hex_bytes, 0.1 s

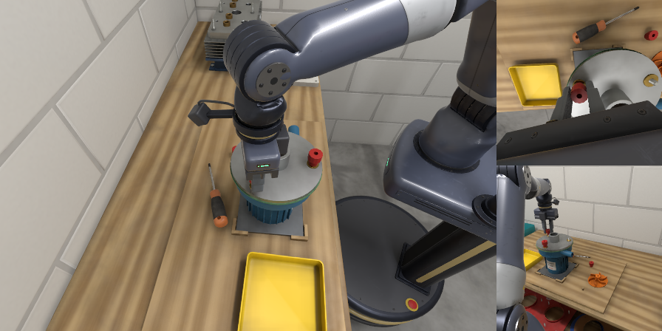R 12 380 272, 0 100 0, -12 0 99, 26. Base. Camera 596, 0 78 62, 100 0 0

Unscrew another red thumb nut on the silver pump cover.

8038037FF7FF8037F6FFF800800800
